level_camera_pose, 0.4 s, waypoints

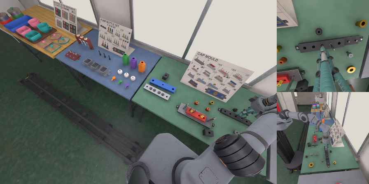R 780 807 273, 3 100 3, 100 -3 8, 6. Base. Head 40 60. Camera 891, 0 87 50, 100 0 0
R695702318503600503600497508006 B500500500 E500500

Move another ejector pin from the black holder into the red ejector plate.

R657693318502600501600498508004
